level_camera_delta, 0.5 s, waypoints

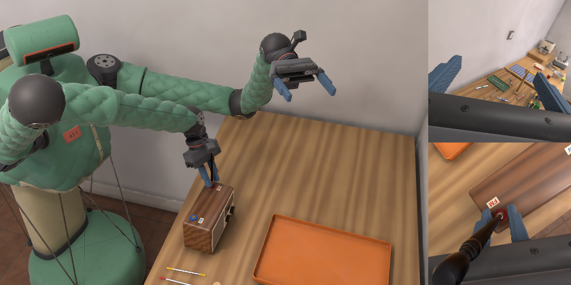R -10 1026 1067, 31 90 -30, -70 0 -72, 25. L 232 635 967, 31 7 -95, -95 -7 -32, 110. Base. Camera 1171, 0 63 77, 100 0 0

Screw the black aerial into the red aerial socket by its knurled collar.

R500501499500396500500 L500500499500500500500 B500500500
